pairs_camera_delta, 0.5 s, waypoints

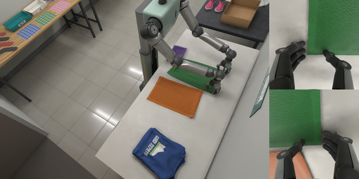R 701 3 1595, 10 49 86, 82 46 -36, 51, tips 0 -35 145, 23 33 147, 0 33 147, -23 33 147. L 844 -182 1689, 10 50 86, -82 -45 35, 49, tips 0 34 145, 23 -33 147, 0 -33 146, -23 -33 147. Base. Camera 2266, -14 -52 -84

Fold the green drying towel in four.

R: position x=+0 y=+2 z=+3 grip=-1 thumb thumb_x=+0 thumb_y=+0 thumb_z=+0 index index_x=+0 index_y=+1 index_z=+0 middle middle_x=+0 middle_y=+1 middle_z=-1 ring ring_x=+0 ring_y=+0 ring_z=+0 | L: position x=+0 y=+1 z=+2 rotation rx=+0.0 ry=+0.1 rz=+0.0 grip=-1 thumb thumb_x=+0 thumb_y=+0 thumb_z=+0 index index_x=+0 index_y=+0 index_z=+0 middle middle_x=+0 middle_y=+0 middle_z=+0 ring ring_x=+0 ring_y=-1 ring_z=-1 | base forward=+0 left=+0 turn_left=+0.0
